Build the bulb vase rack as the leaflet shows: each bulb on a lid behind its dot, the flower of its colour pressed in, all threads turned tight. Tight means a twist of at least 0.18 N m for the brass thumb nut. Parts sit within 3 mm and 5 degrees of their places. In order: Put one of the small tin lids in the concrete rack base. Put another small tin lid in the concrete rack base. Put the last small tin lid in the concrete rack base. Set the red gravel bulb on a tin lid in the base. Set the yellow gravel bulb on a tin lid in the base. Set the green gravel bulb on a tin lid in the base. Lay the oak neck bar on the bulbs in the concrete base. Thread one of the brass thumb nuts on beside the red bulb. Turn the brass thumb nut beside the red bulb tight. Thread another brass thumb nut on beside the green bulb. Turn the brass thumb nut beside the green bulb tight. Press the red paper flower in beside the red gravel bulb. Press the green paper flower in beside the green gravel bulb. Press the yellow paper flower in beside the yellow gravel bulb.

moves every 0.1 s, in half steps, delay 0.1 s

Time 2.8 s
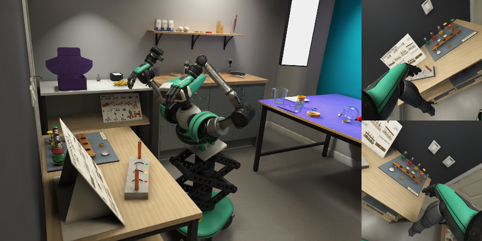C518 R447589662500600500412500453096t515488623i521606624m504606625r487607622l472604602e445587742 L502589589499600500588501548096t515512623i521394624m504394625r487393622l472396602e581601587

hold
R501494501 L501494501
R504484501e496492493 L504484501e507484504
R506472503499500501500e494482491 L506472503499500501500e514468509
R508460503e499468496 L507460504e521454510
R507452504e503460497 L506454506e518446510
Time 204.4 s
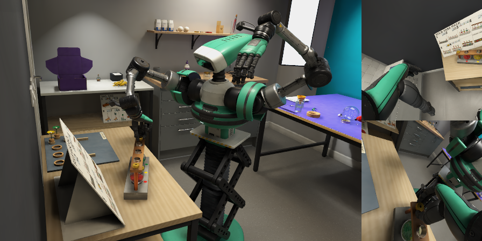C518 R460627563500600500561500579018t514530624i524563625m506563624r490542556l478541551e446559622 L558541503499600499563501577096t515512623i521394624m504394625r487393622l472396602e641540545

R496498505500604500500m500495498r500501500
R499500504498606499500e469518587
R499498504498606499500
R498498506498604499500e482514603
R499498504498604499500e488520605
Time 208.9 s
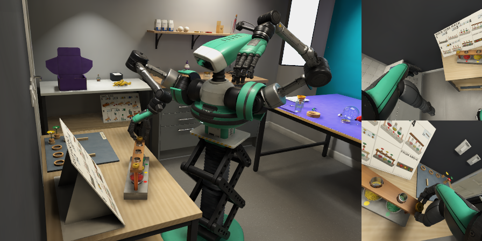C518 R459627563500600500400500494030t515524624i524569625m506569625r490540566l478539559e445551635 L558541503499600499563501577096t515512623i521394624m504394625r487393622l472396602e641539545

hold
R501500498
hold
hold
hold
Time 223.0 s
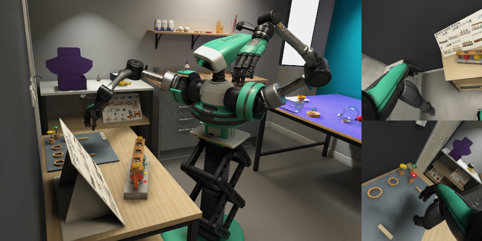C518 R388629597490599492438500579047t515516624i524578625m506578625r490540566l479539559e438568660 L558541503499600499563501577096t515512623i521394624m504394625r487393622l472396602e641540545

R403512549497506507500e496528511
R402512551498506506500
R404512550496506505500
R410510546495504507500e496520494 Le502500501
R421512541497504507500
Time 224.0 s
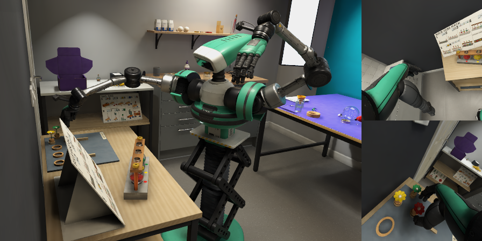C518 R353638613483598488444500583047t515516624i524578625m506578625r490540566l479539559e436576657 L558541503499600499563501577096t515512623i521394624m504394625r487393622l472396602e641540546

hold
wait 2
R501500498
R501500496
hold
hold
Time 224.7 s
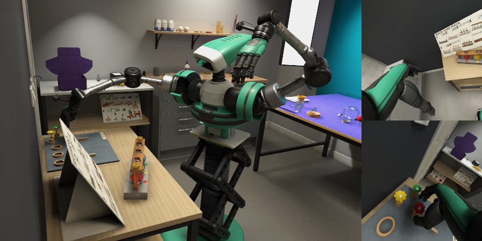C518 R354638613483598488444500583047t515516624i524578625m506578625r490540566l479539559e436576657 L558541503499600499563501577096t515512623i521394624m504394625r487393622l472396602e641540546

hold
R503512508
R505526515
R504540512
R500546504
R500548500
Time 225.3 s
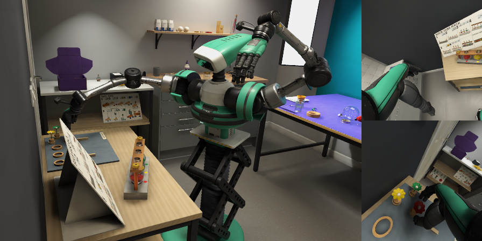C518 R354644615483598488444500583047t515516624i524578625m506578625r490540566l479539559e436579658 L558541503499600499563501577096t515512623i521394624m504394625r487393622l472396602e641540546

R500544500
R502536501
R502526501
R500512500
hold
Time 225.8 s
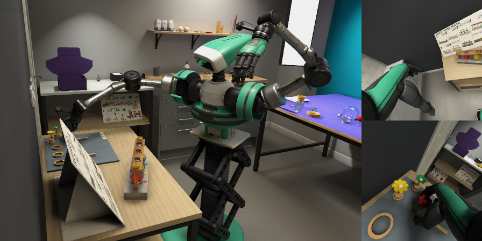C518 R354654615483598488444500583047t515516624i524578625m506578625r490540566l479539559e436582656 L558541503499600499563501577096t515512623i521394624m504394625r487393622l472396602e641540546

hold
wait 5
Rt500505500i500495500m500495500
Rt500511500i500489500m500489500
Rt500511500i500488500m500489500
Rt500510500i500489500m500489500
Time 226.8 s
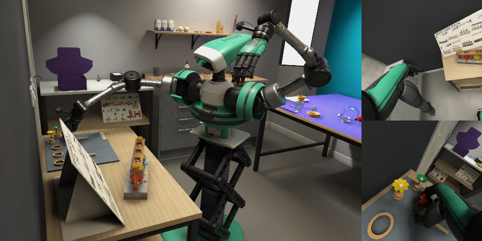C518 R354654615483598488444500583029t515524624i524568625m506569625r490540566l479539559e436582656 L558541503499600499563501577096t515512623i521394624m504394625r487393622l472396602e641540546

Rt500507500i500495500m500495500
Rt500501500i500496500m500496500
Rt501501499i500498499m500498499
Rt501508498i499494498m500495498r500500498l500500498
R502500501t502517495i499492497m500492496r500500497l501500497
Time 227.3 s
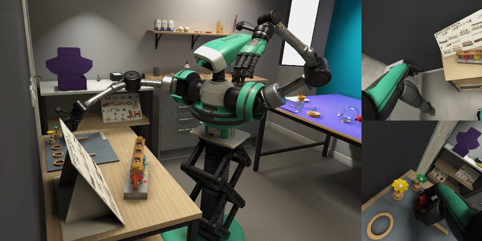C518 R354654615483598488444500583021t515528624i524563625m506564625r490540565l479539559e436582656 L558541503499600499563501577096t515512623i521394624m504394625r487393622l472396602e641540546

Rt502518495i499492497m500491496
R500492500t502517495i498490497m500490496r500500497l501501497
R500478500r500500497
R507468494500498500500m499491497l500500498
R518466483500492500500m499492497r500501497l500500498
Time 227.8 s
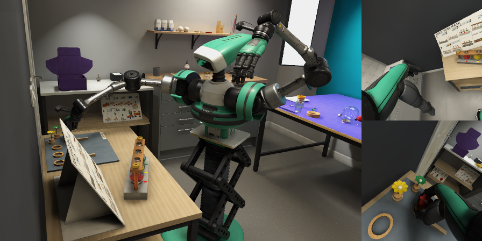C518 R355650615483598488443500582018t515529624i523562625m506562624r490540561l479540555e436581658 L558541503499600499563501577096t515512623i521394624m504394625r487393622l472396602e641540546

R533468466500484500500
R551472447500476500500r500501497l500501498
R566476434500468500500
R572476428500464500500e505482519
R574476424501464498500r500501499l500501499
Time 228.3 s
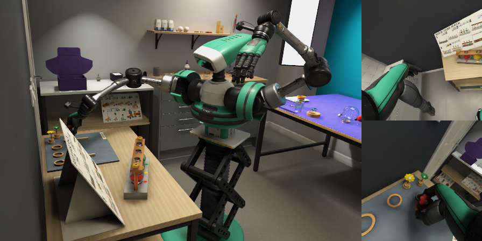C518 R369643601485598485425499567018t515529624i523562625m506562625r490541557l478541552e437577664 L558541503499600499563501577096t515512623i521394624m504394625r487393622l472396602e641540546

R575474422499464497500
R576474423499464497500
R576476425500462500500r500501499
R575474422500462500500
R575474422499464497500
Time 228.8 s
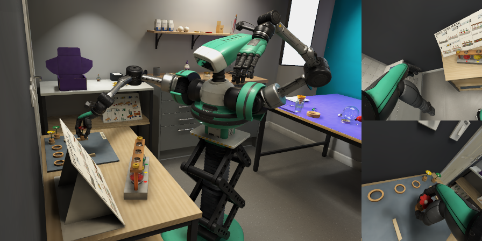C518 R390636581491598481407499538018t515529624i523562625m506562625r490543556l478541551e437574663 L558541503499600499563501577096t515512623i521394624m504394625r487393622l472396602e641540546

R576474423499464497500e500478474
R576474423500462500500e499480471
R576474423500462500500e499484471
R576476425499464497500e499486465
R574474424498464499500e501480460
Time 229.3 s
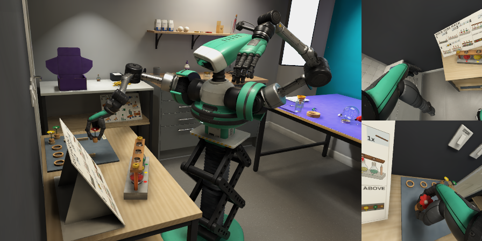C518 R412629561499598479400500505018t515529624i523562625m506562625r490543556l478541551e437569654 L558541503499600499563501577096t515512623i521394624m504394625r487393622l472396602e641539546

R575474422500462500500
R575474422500462500500
R575474422498464499500
R574476424499464497500
R575474422501464498500
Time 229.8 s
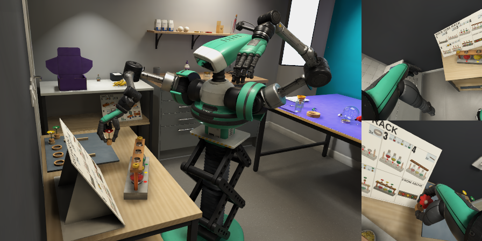C518 R433622541506598480404500471018t515529624i523562625m506562625r490543556l478541551e438565642 L558541503499600499563501577096t515512623i521394624m504394625r487393622l472396602e641540546

R576474423500464500500e514480445
R576474423498462499500
R575472422498462499500
R572474423498464499500
R567476430498468499500t501518494
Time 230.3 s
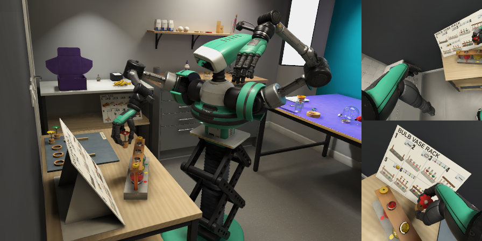C518 R454615521512598484420500440018t515529624i523562625m506562625r490543556l478541551e443562626 L558541503499600499563501577096t515512623i521394624m504394625r487393622l472396602e641540546

R561480440498472499500
R544494455498478499500
R525512476500488500500
R510520491500494500500
hold
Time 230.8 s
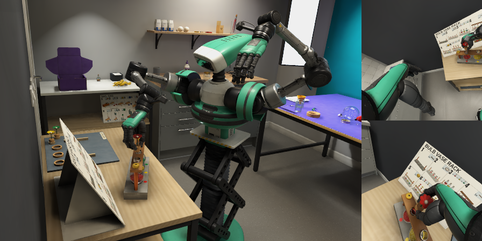C518 R464616511515598486431501428018t514530624i523562625m506563625r490543556l478541551e447563617 L558541503499600499563501577096t515512623i521394624m504394625r487393622l472396602e641540546

hold
R500500500
hold
R500504500
R498514499499500502500
R498522499
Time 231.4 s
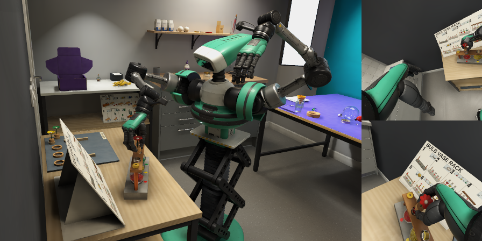C518 R464617511515598486431500428018t514529624i523562625m506563625r490543556l478541551e447564617 L558541503499600499563501577096t515512623i521394624m504394625r487393622l472396602e641540546

R498524499
R498518499
hold
hold
hold
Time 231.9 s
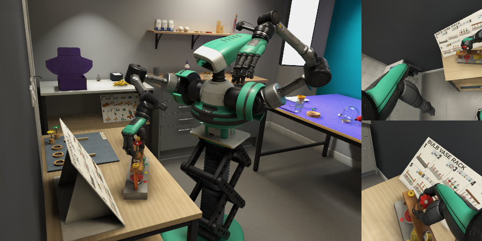C518 R464621511514598486431500428018t514529624i523562625m506563625r490543556l478541551e446565617 L558541503499600499563501577096t515512623i521394624m504394625r487393622l472396602e641540546

R501502503502500501500t502523492i499488496m500490496
R501506503504500501500t502525491i499487496m500489496
R500508500
R500510500
R502512501t503522492i497489496
R502514501t503520493i497490497m499490496
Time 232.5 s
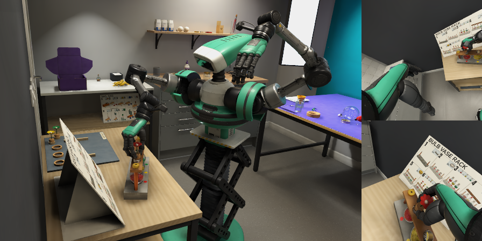C518 R464623511514598487431500428017t513530623i525562625m506563625r490543556l478541551e447566616 L558541503499600499563501577096t515512623i521394624m504394625r487393622l472396602e641540546

R500514500t504518494e501498498
R499516502i499491497m500491496
Rt503517495m500491497
Rt503517495m500492497
R500512500
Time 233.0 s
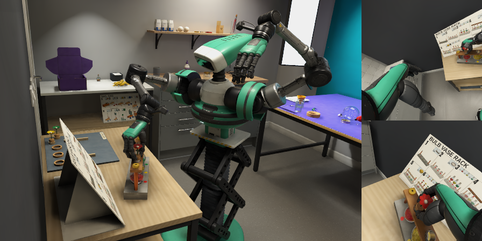C518 R464625511513598487431500428017t514530623i525562625m506563625r490543556l478541551e447566616 L558541503499600499563501577096t515512623i521394624m504394625r487393622l472396602e641539546

hold
Rt502514496i498492498m500494498
R500508500t501505499i499497499m500498499
R500504500t500499500i500501500m500501500
R500502500t500499500i500501500m500501500
Rt500499500i500502500m500502500
R500498500t500498500i500502500m500503500
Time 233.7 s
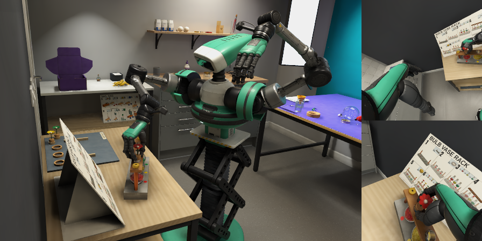C518 R464625511514598487431500428021t514528624i525564625m506564625r490543556l478541551e447566616 L558541503499600499563501577096t515512623i521394624m504394625r487393622l472396602e641539546

Rt500494500i500507500m500507500r500499501l500499501
R499496502t501489500i500512500m500511500r500497503l500499504
Ri499511500m500510501r500498506l500499503
R500498500r500499504l501499506
Rt500497501m500503500r500500503
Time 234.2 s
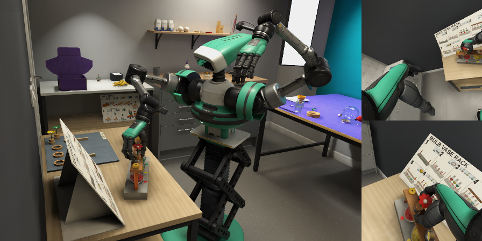C518 R464625511514598487431500428044t515518624i524577625m506576625r490540560l478540555e447565616 L558541503499600499563501577096t515512623i521394624m504394625r487393622l472396602e641539546

Rr500500502l501499504
Rr500500502
R500494500r500500502
R500468500r500500502
R499440502r500500502
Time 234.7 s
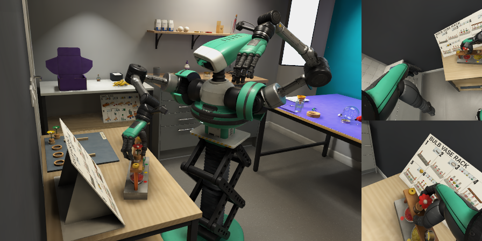C518 R464622511514598487431500428047t515515625i524578625m506578625r490540564l479539559e447564616 L558541503499600499563501577096t515512623i521394624m504394625r487393622l472396602e641539546

R495424507500502500500
R485426516500504500500
R462454536500512500500
R437488559500520500500
R423510573500526500500
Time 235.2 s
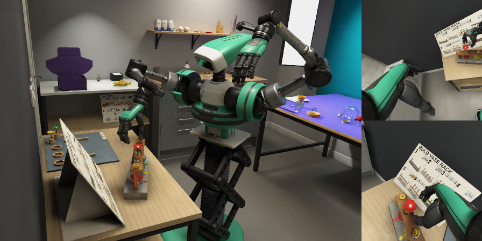C518 R456609518512598486425500434047t515515625i524578625m506578625r490540566l479539559e445560624 L558541503499600499563501577096t515512623i521394624m504394625r487393622l472396602e641539545

R420516576500526500500
R420518576500526500500e481508568
R419518577500526500500e486508568
R419518577500526500500e488512566
R420518575503526499500
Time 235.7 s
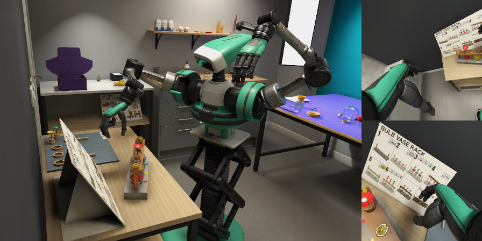C518 R434613537509598482411500454047t515515625i524578625m506578625r490540566l479539559e439563643 L558541503499600499563501577096t515512623i521394624m504394625r487393622l472396602e640540545

R420516575502526501500
R420516575500526500500
R421518578500526500500
R422518576500524500500
R420518575500524500500e504516549
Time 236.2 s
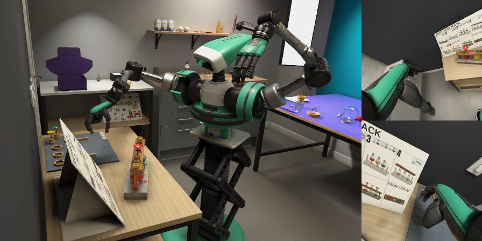C518 R411618557505598480403500476047t515515625i524578625m506578625r490540566l479539559e438569658 L558541503499600499563501577096t515512623i521394624m504394625r487393622l472396602e641540546

R420518575502526501500e504516543
R420516575501526503500e506514539
R420518575500526500500
R420518575500526500500
R420516575500526500500
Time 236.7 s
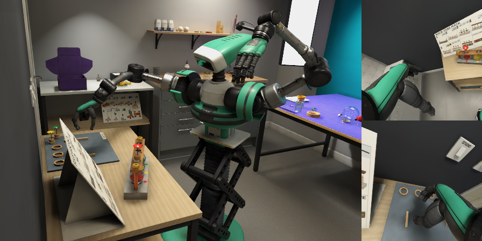C518 R389623577500598480400500500047t515515625i524578625m506578625r490540566l479539559e439573669 L558541503499600499563501577096t515512623i521394624m504394625r487393622l472396602e641540546

R420516575499526502500
R420518575501526503500
R420516575502526501500
R420516575500526500500
R420518575499526502500e498502499
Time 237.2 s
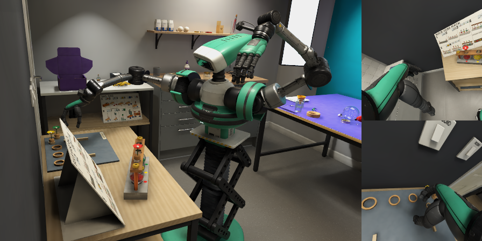C518 R366627596496598480403501523047t515515625i524578625m506578625r490540566l479539559e439577672 L558541503499600499563501577096t515512623i521394624m504394625r487393622l472396602e641540546

R420518575499526502500e497500492
R420516575499526502500e493500484
R422518574502526501500
R425514569501526503500
R433514559499522502500
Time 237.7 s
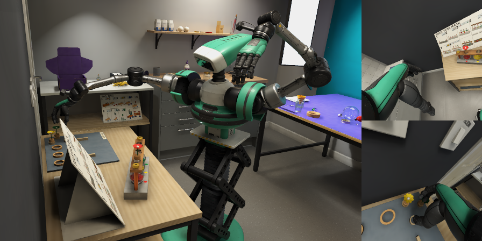C518 R344632615491598482411500546047t515515625i524578625m506578625r490540566l479539559e438577667 L558541503499600499563501577096t515512623i521394624m504394625r487393622l472396602e641540546

R452522543499516502500
R472530526
R489522511502504501500
hold
hold
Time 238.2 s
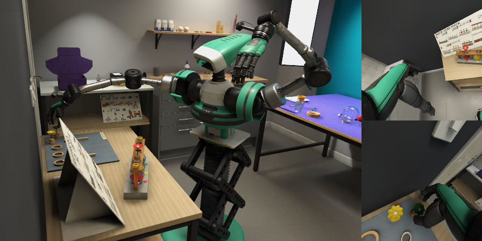C518 R337638622490598482415500553047t515515625i524578625m506578625r490540566l479539559e436579661 L558541503499600499563501577096t515512623i521394624m504394625r487393622l472396602e641540546

hold
R501512507
R502528512
R503542510
R501548503
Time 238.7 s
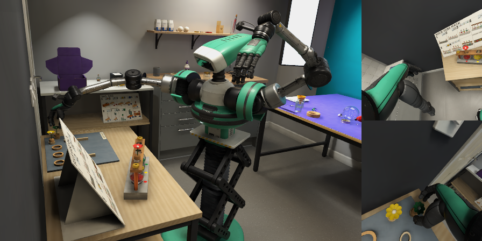C518 R337643623489598483415500553047t515515625i524578625m506578625r490540566l479539559e436581662 L558541503499600499563501577096t515512623i521394624m504394625r487393622l472396602e641540546

R500548500
R500544500
R502534501
R502524501
R500514500
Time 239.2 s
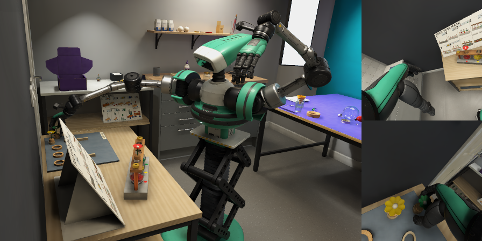C518 R337653624489598483415500553047t515515625i524578625m506578625r490540566l479539559e436585660 L558541503499600499563501577096t515512623i521394624m504394625r487393622l472396602e641540546

R500504500
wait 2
Rt500503500i500497500m500498500
Rt500509500i500491500m500492500
Rt500513500i500488500m500488500
Rt500512500i500488500m500488500
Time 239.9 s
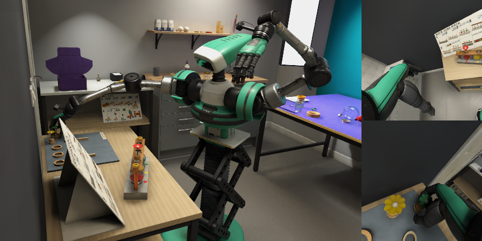C518 R337654624489598483415500553037t515521625i524572626m506573625r490540566l479539559e436585660 L558541503499600499563501577096t515512623i521394624m504394625r487393622l472396602e641540546

Rt500502499i500498500m500499500
Rt501508498i499495499m500496499r500500499l500500499
Rt502516495i499492497m500493497r500500497l500500497
Rt502520494i499489497m500490497l501500497
R500498500r500500497
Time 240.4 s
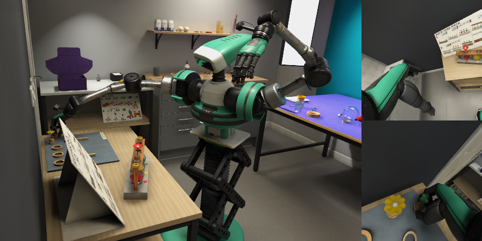C518 R337654624489598483415500553019t515531624i524564625m506566625r490540564l479539558e436585660 L558541503499600499563501577096t515512623i521394624m504394625r487393622l472396602e641540546

R500486500i498490497m500491497r500500497l501501498
R503474499l500500498
R512466492500496500500r500500497l500500498
R526466484500490500500r500500497l500500498
R547470469500482500500
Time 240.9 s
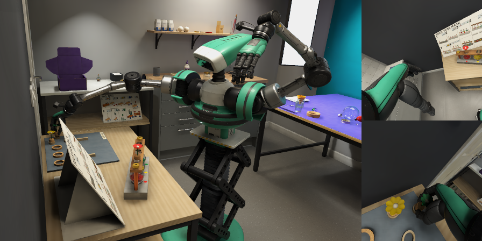C518 R339648622489598482414500551018t515531624i524564625m506565625r491540560l479539554e437582664 L558541503499600499563501577096t515512623i521394624m504394625r487393622l472396602e641540546

R566476460500476500500r499501498l500501498
R579476450498470499500e519490559
R585474444498468499500
R588474443501466498500r500501499l500501499
R588474443501466498500
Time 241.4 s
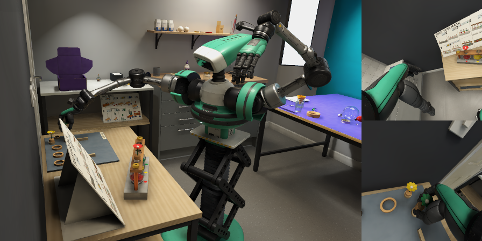C518 R359641611493598480404499529018t515531624i524564625m506565625r490541557l479540552e441581679 L558541503499600499563501577096t515512623i521394624m504394625r487393622l472396602e640540546

R588474443499466497500
R588476443499466497500r500502499l500501499
R588476443501466498500
R589474441501466498500
R587474440499468497500
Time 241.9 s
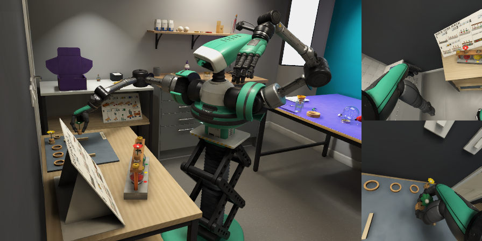C518 R383635596500598480400499498018t515531624i524564625m506565625r490543556l478542551e444582685 L558541503499600499563501577096t515512623i521394624m504394625r487393622l472396602e640540546

R586474442499468497500
R588474443499466497500
R588474443500466500500e495488491
R588474443500466500500e491484485
R588474443499466497500e489484480
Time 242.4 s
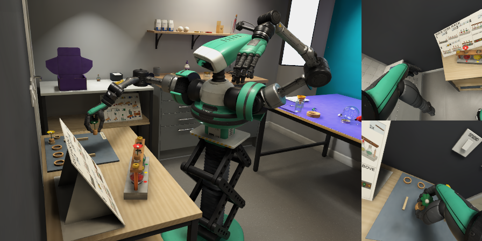C518 R407628582506598480405499469018t515531624i524564625m506565625r490543556l478542551e443580683 L558541503499600499563501577096t515512623i521394624m504394625r487393622l472396602e641539546

R588476443499466497500e492484477
R586474442500468500500e490478470
R586474442500468500500e486476464
R586474442501468498500e486476460
R586472442499466497500e488474456
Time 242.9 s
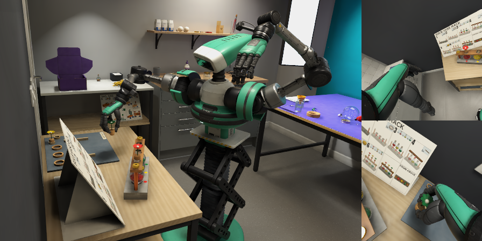C518 R431621567512598483419500442018t515531624i524564625m506565625r490543556l478542551e440574674 L558541503499600499563501577096t515512623i521394624m504394625r487393622l472396602e640540546

R587474445498466499500e490472451
R587474445498468499500e491468447
R582476447500470500500
R571478451501472498500
R560484459501476498500
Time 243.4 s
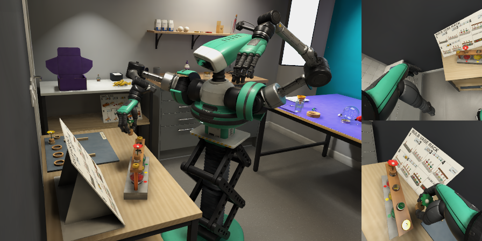C518 R454614553516598488439500420018t515531624i524564625m506565625r490543556l478542551e438567660 L558541503499600499563501577096t515512623i521394624m504394625r487393622l472396602e641539546

R538502475498486499500
R518518488498494499500
R505518498
hold
hold
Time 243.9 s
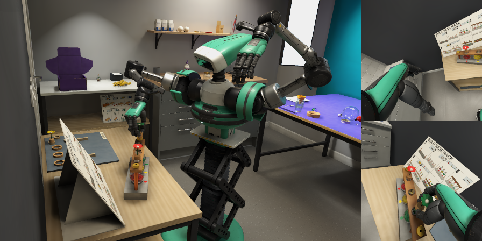C518 R461616549518598489447500415018t515531624i524564625m506565625r490543556l478542551e438566656 L558541503499600499563501577096t515512623i521394624m504394625r487393622l472396602e641539546

hold
R500508500499500504500
R499520502498500506500
R499526504500500506500
R499522504500500506500
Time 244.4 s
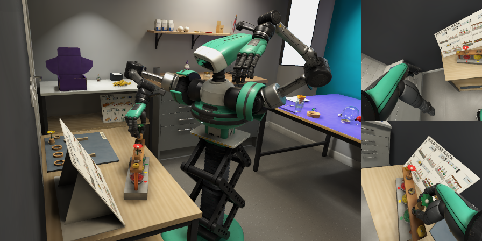C518 R461619549515598488447498415018t515531624i524564625m506565625r490543556l478542551e438567656 L558541503499600499563501577096t515512623i521394624m504394625r487393622l472396602e641539546

R501514503
hold
R500500500
hold
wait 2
R500502500502500501500t503524491i498487496m499488495
